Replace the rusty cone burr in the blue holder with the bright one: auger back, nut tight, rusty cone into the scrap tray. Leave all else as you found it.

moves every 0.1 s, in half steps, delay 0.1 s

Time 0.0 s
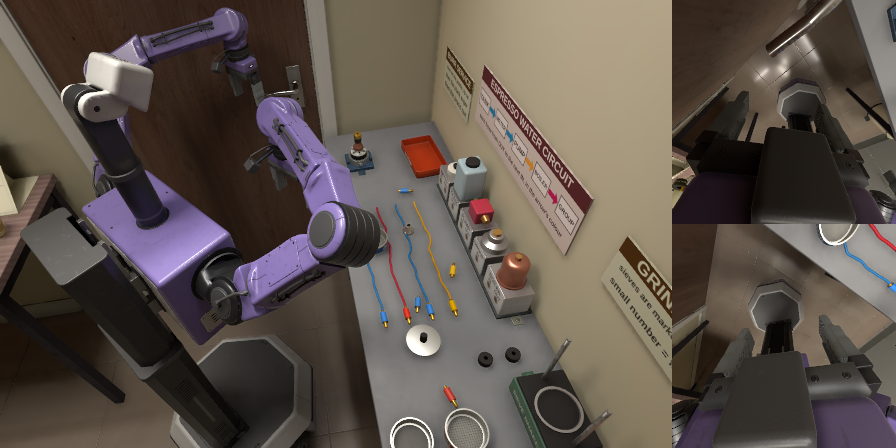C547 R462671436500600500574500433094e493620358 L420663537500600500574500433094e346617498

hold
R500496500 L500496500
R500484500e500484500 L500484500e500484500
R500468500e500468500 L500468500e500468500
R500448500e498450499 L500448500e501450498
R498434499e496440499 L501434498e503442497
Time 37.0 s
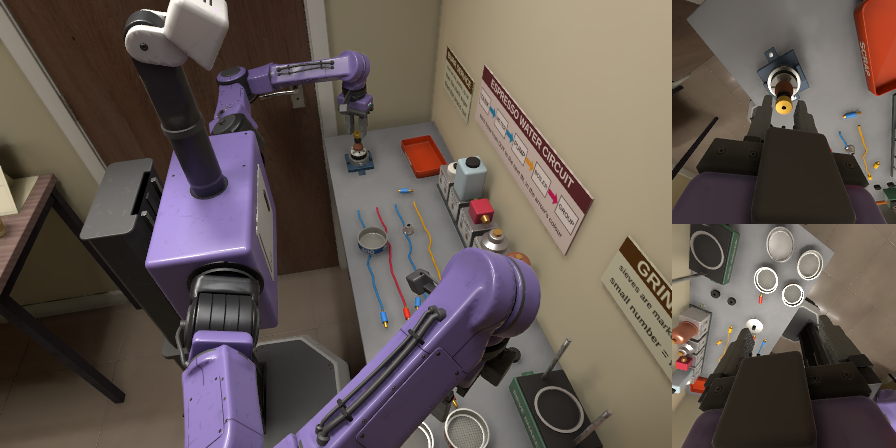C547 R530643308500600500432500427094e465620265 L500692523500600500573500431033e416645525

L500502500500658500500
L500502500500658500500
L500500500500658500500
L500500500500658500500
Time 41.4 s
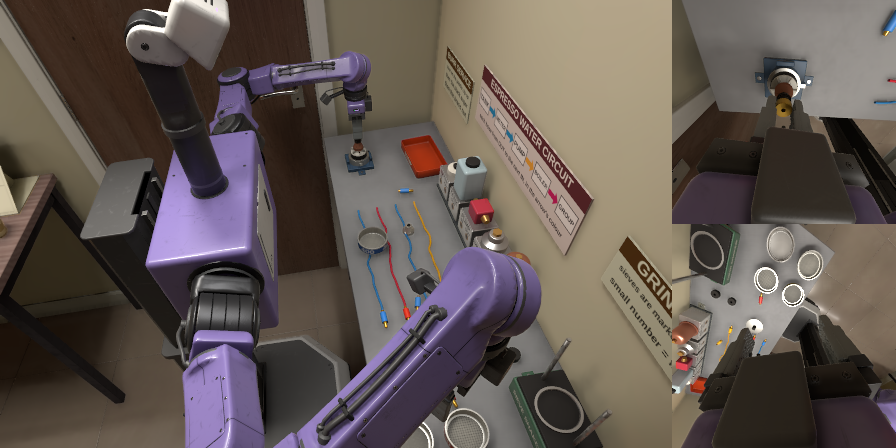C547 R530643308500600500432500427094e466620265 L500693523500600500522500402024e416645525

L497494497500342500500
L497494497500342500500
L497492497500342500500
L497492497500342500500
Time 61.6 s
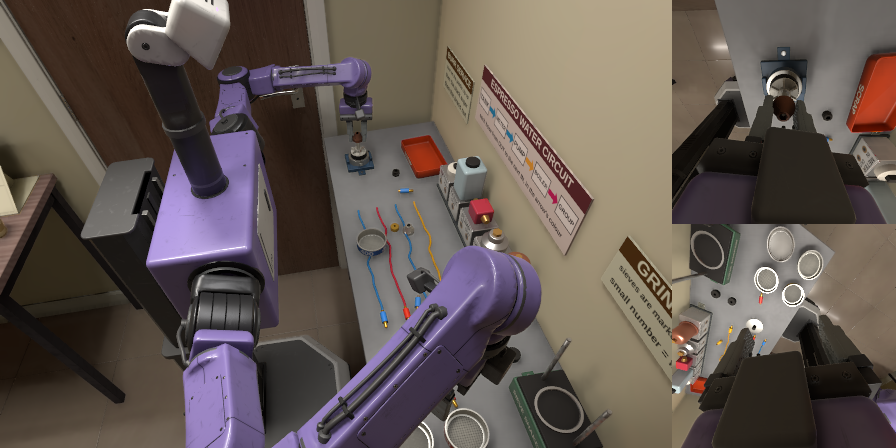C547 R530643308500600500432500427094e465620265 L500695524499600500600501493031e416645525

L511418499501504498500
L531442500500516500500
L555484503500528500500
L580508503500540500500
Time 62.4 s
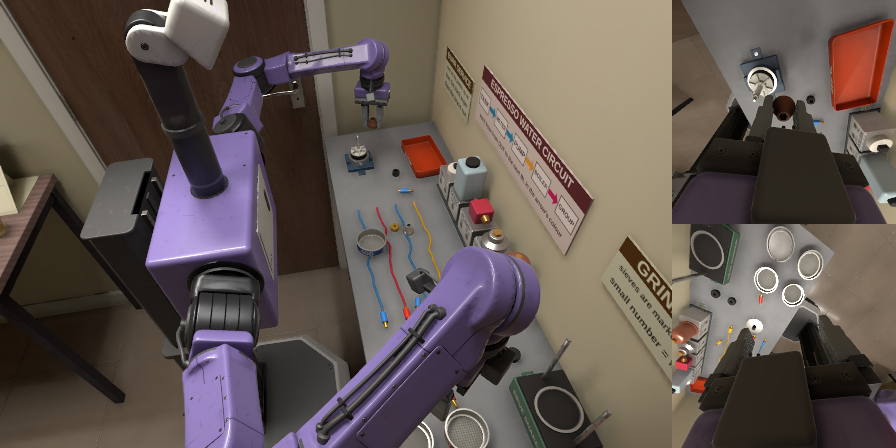C547 R530643308500600500432500427094e465620265 L516686524499600500594501466031e434638527

L601544503501554498500e595494487
L598548504501554498500
L597550502501554498500
L597550502501554498500
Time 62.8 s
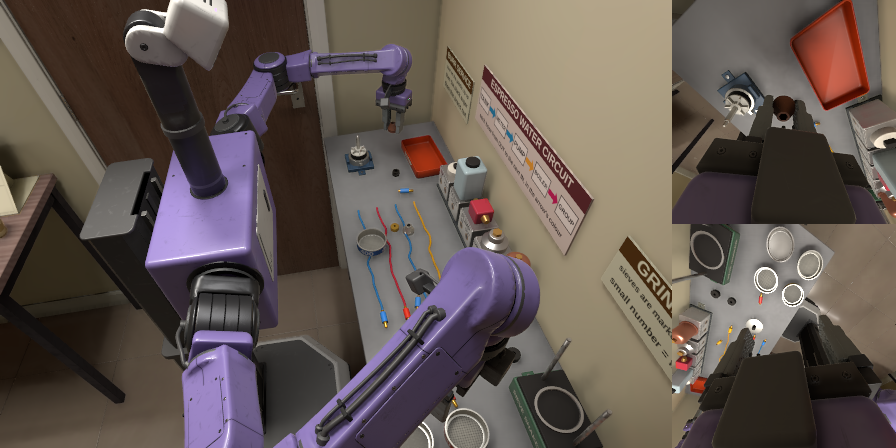C547 R530643308500600500432500427094e465620265 L531693525499600500581500441031e449637524

L597552502501552498500
L592558505501550498500
L582564504501546498500
L561562504501534498500
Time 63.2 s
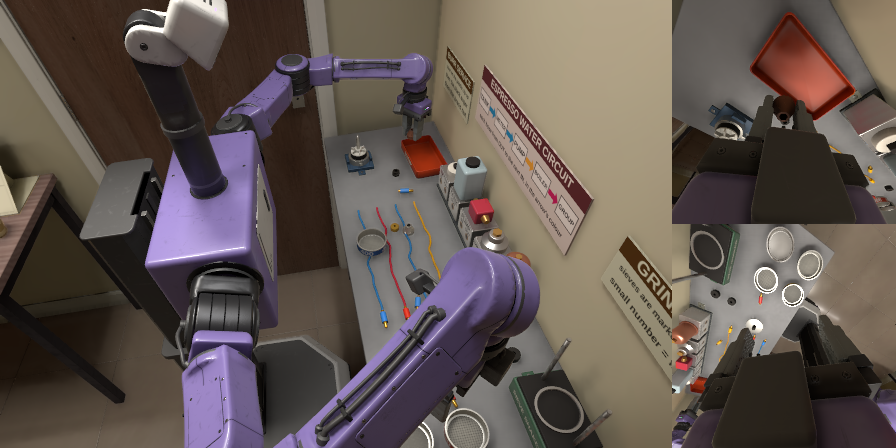C547 R530643308500600500432500427094e465620265 L546701525500600499562500421031e464639518

L539552502502522499500
L518534501
hold
hold
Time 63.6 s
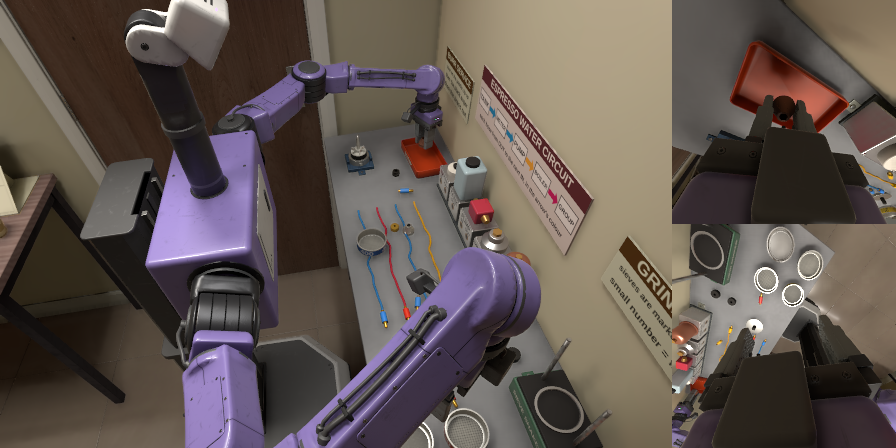C547 R530643308500600500432500427094e465620265 L552708525500600500552500414031e469641515

L500502500
hold
hold
L500508500
L500518500e501514498
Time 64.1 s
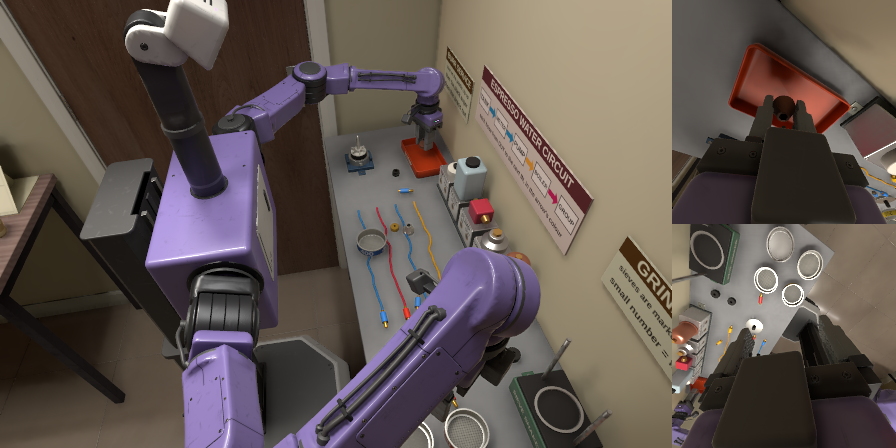C547 R530643308500600500432500427094e465620265 L552709525500600500551500414031e469641515

L500536500
L500548500
L500548500
L500540500
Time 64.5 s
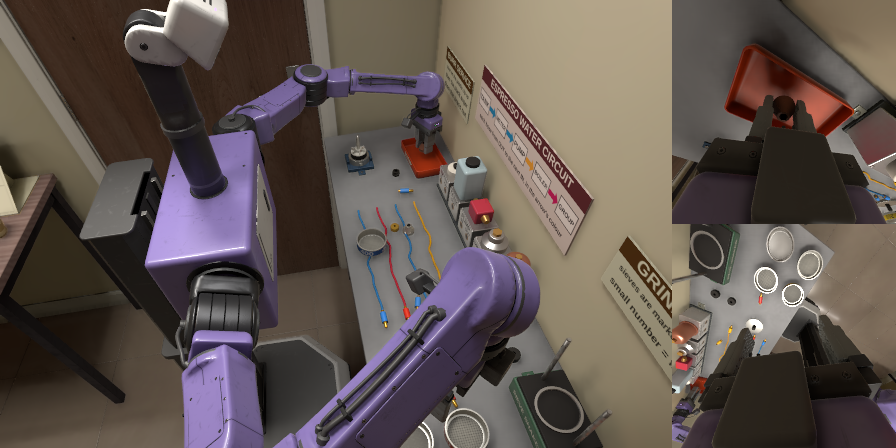C547 R530643308500600500432500427094e465620265 L552714525500600500551500414031e470644514

L498530499
L500522500
L500514500
L500508500
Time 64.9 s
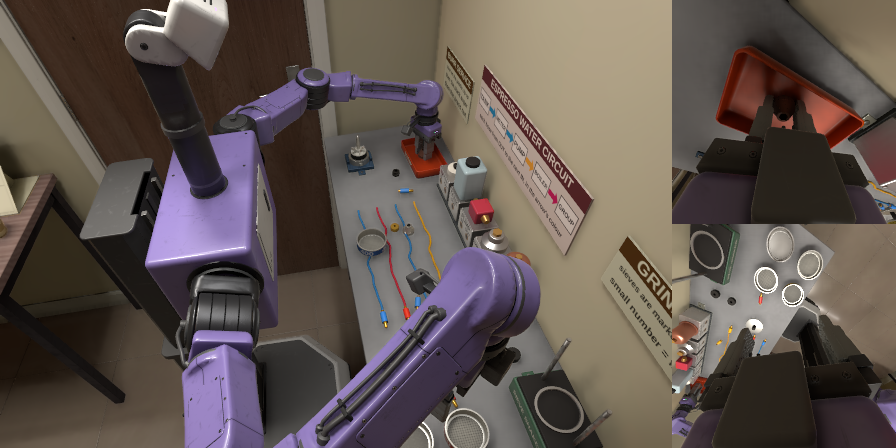C547 R530643308500600500432500427094e465620265 L552719525500600500551500414031e471646514

hold
hold
L500500500
hold
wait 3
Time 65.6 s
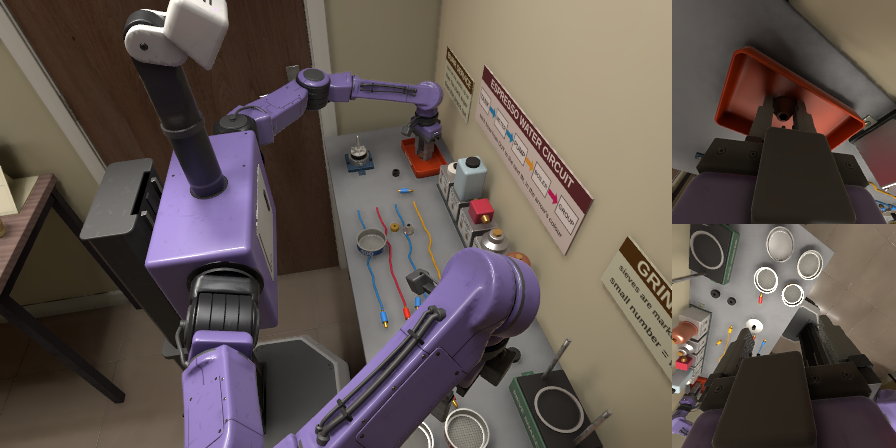C547 R530643308500600500432500427094e465620265 L552719525500600500551500414031e471646514

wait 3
L500500500500500500512
hold
hold
L500494500
L500484500
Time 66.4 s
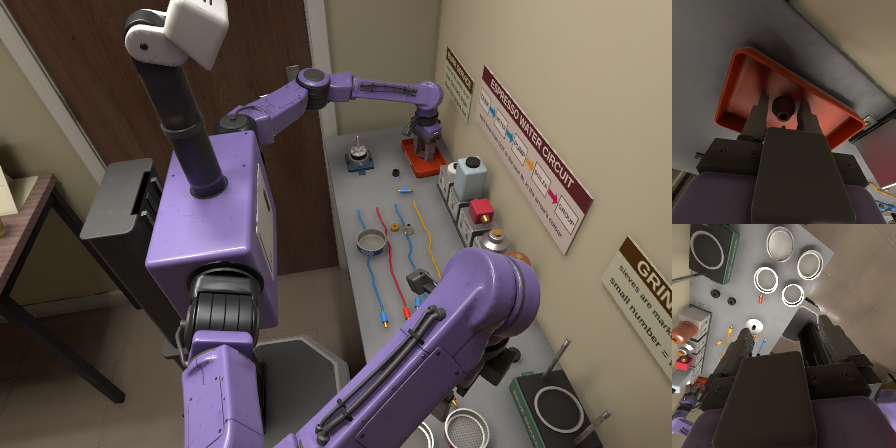C547 R530643308500600500432500427094e465620265 L552719525500600500551500414043e471646514

L500460500
L498432499
L488412492500508500500
L471404477500518500500
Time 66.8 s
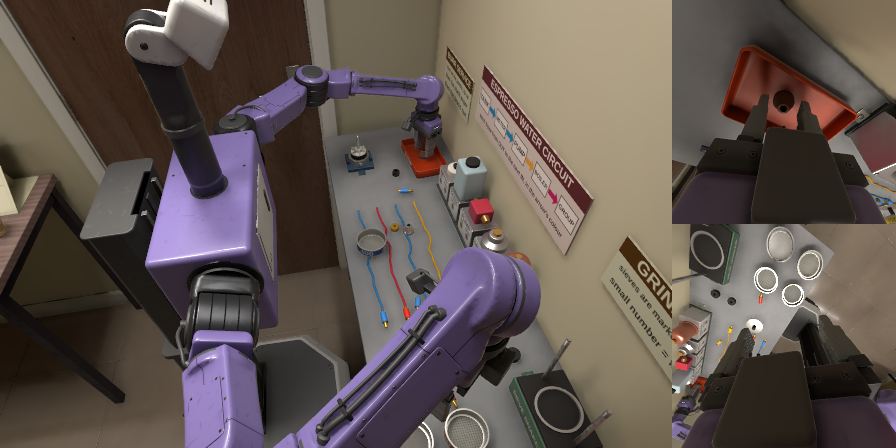C547 R530643308500600500432500427094e465620265 L552711525500600500551500414043e469642515

L447412458500534500500
L423426439499548502503e420482540
L405440424499560502500
L397448414499566502500
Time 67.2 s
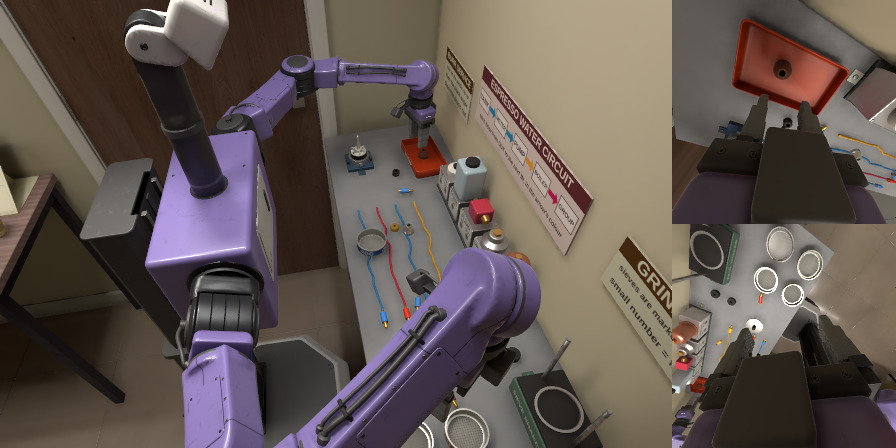C547 R530643308500600500432500427094e465620265 L544700519501600501536500407046e462638519

L400456402499572502500
L412466389499576502500
L435484374499578502500
L459500364498578501500
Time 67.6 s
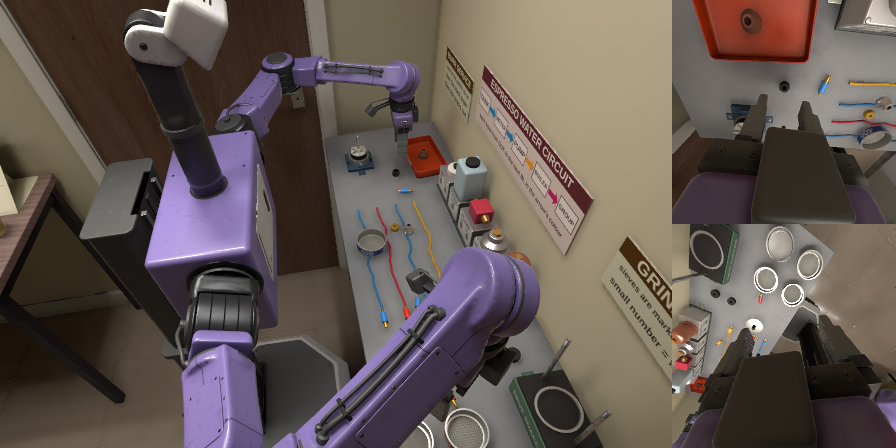C547 R530643308500600500432500427094e466620265 L529693502501600501494501400046e448638524

L483516358499576502500e538504490
L500524355499574502500e561506482
L509530353499572502500
L515532355498570501500
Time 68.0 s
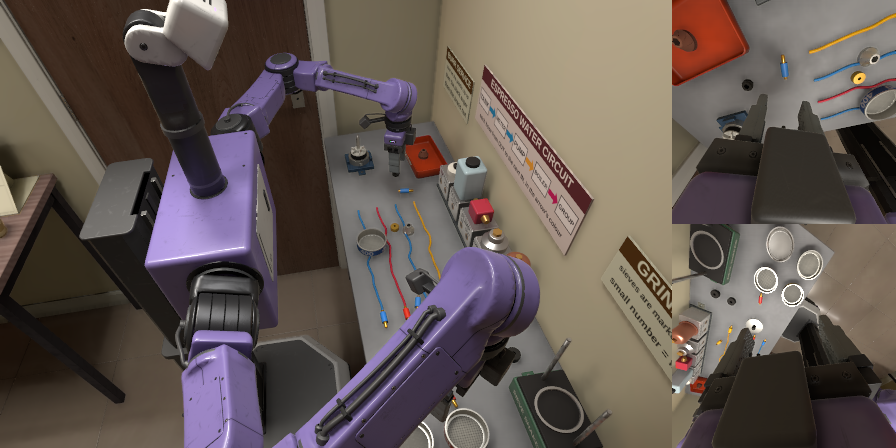C547 R530643308500600500432500427094e465620265 L527695480500600501456501410046e455638522

L516532357498568501500
L517534355498568499500e592514453
L514538365498564499500e589520448
L513544377498558499500e579524447
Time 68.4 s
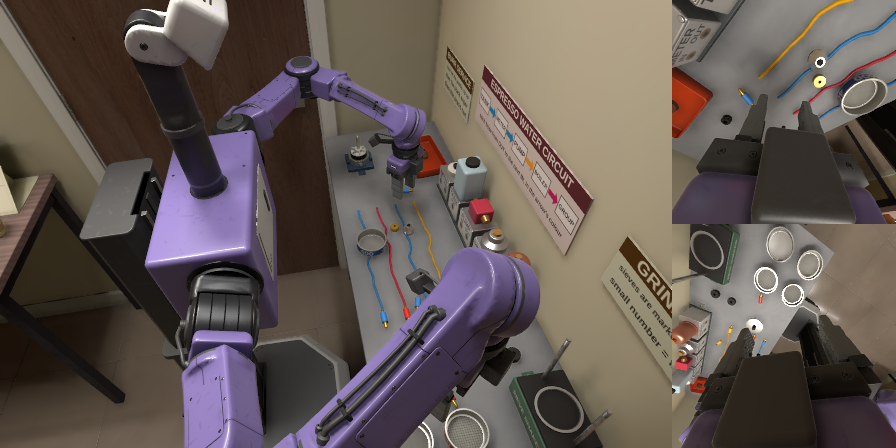C547 R530643308500600500432500427094e465620265 L530701458500600500427500432046e469639515

L511546408498544499500e560526456
L506544439500528500500
L502534469500516500500
L501522488
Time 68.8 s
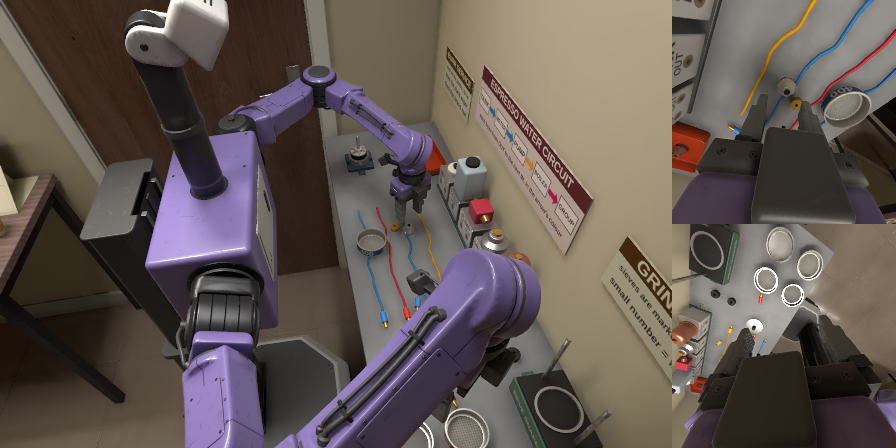C547 R530643308500600500432500427094e465620265 L531707447499600500415500447046e476642510

hold
hold
hold
hold
L501512498
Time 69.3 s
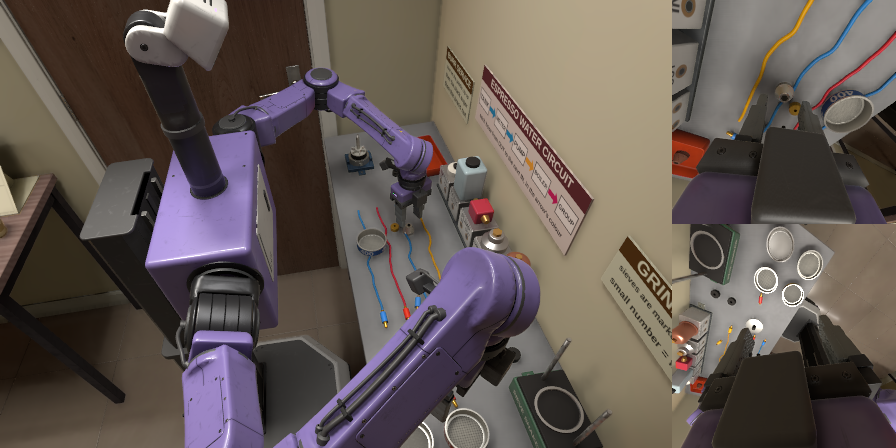C547 R530643308500600500432500427094e465620265 L531709446500600500414500449046e477643509

L501526498
L499546498
L500558500
L500556500
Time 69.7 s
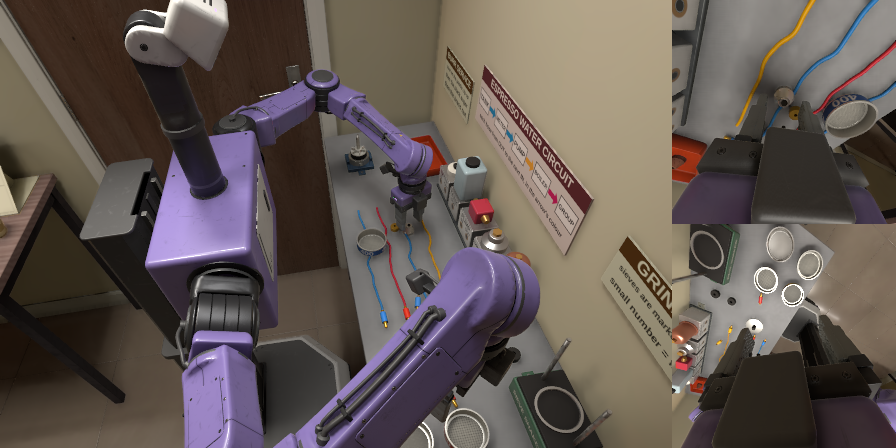C547 R530643308500600500432500427094e465620265 L531714445499600500414500449046e478645509

L500544500e498524499
L500526500
hold
hold
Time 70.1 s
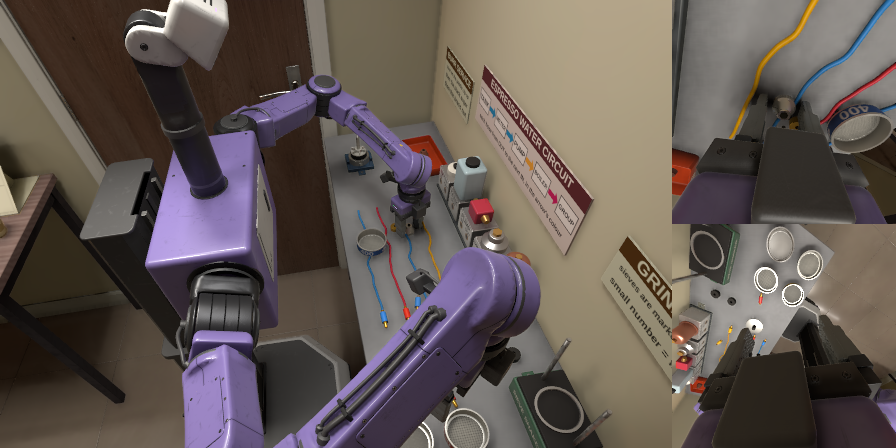C547 R530643308500600500432500427094e465620265 L531720446499600500414500449046e478648508

L500502500501500498460
L500502500501500498460
L500500500500500500469
hold
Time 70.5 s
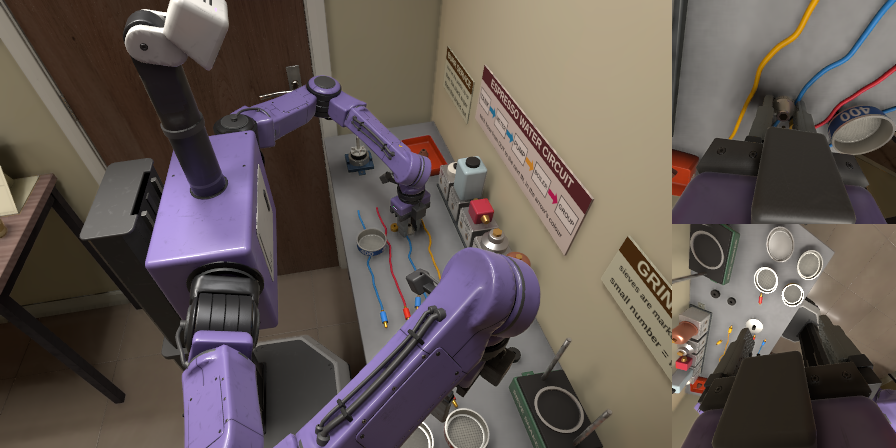C547 R530643308500600500432500427094e465620265 L531720446500600500414500449031e478648508

hold
hold
L500488500
L500474500
L497444503500496500500
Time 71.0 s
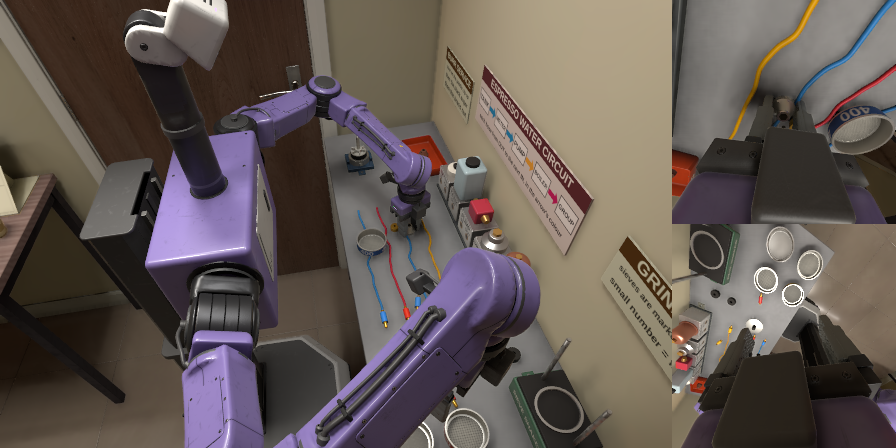C547 R530643308500600500432500427094e465620265 L531719446500600500414500449031e478648508

L494422513500488500500
L484414537500464500500e464462532
L474422563500440500500
L463438587500416500500
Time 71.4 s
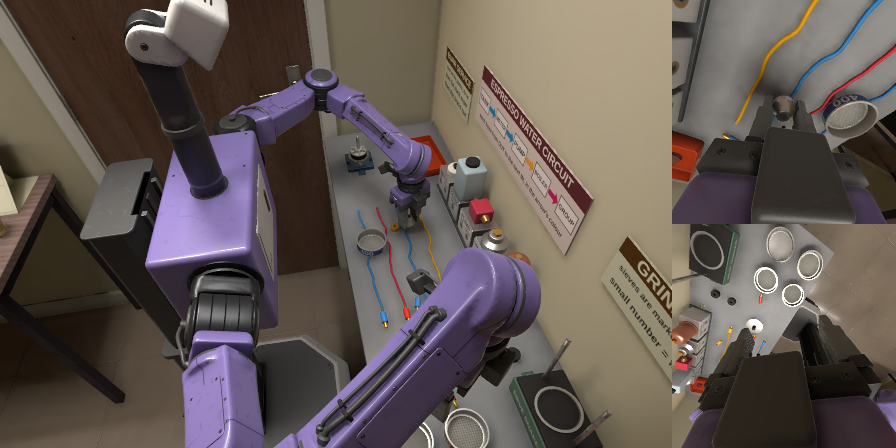C547 R530643308500600500432500427094e465620265 L530708448500600500419500441031e474642512

L457450604500402500500
L453456611500394500500
L452460615500390500500e393484549
L451460617499388502500e393496543
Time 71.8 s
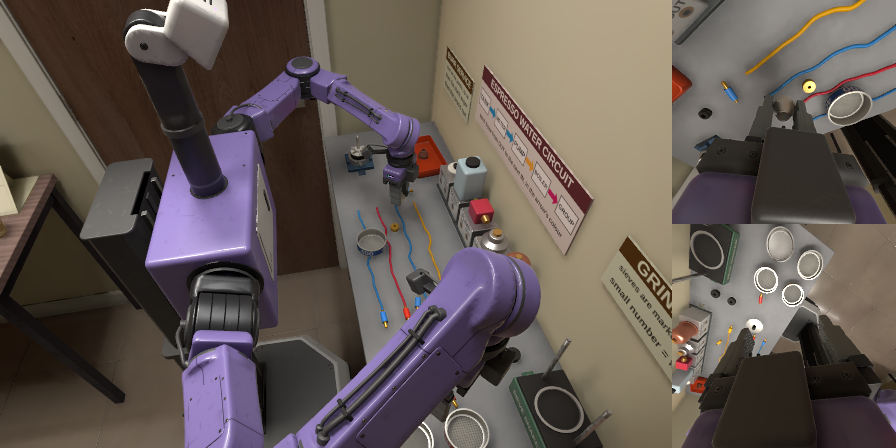C547 R530643308500600500432500427094e465620265 L525701461501600500451500413031e464638519

L451462617499388502500
L451462619499388502500
L451462617499388502500
L451462617500386500500
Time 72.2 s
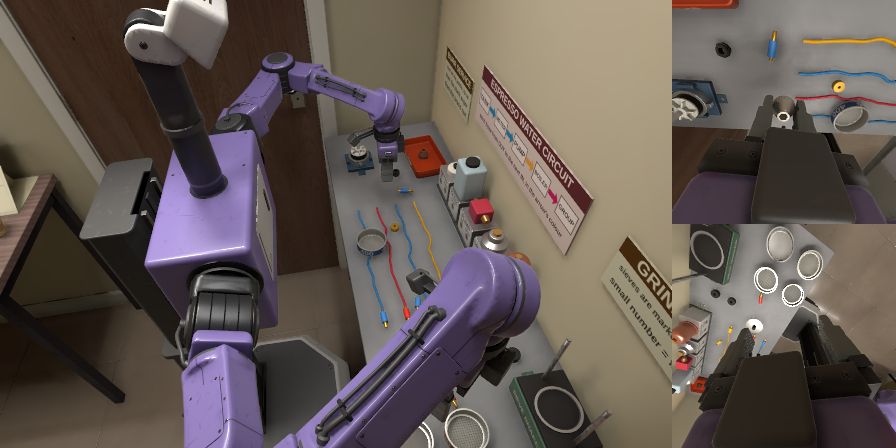C547 R530643308500600500432500427094e465620265 L518695479500600500508500400031e447638525

L451462617500386500500
L451464619502386501500
L451468619499388502500
L450472621499388502500
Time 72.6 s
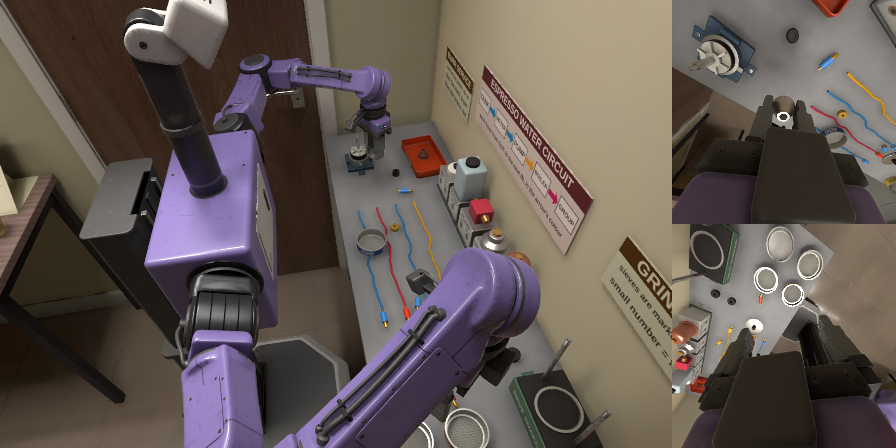C547 R530643308500600500432500427094e465620265 L510689499501600500568499427031e429640527

L451478619499390502500
L456490608501400502500
L462504593502416501500
L474518565502440501500
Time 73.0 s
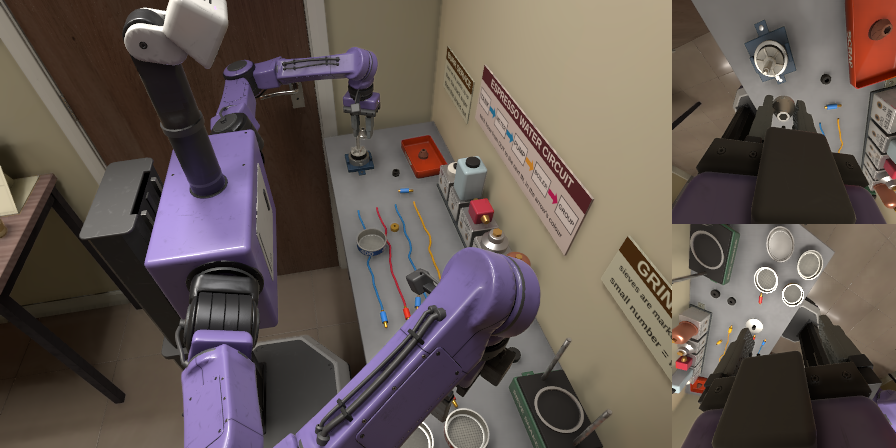C547 R530643308500600500432500427094e465620265 L503686515500600499595500469031e421642526

L483526539502464501500
L491522518
L496514507
hold
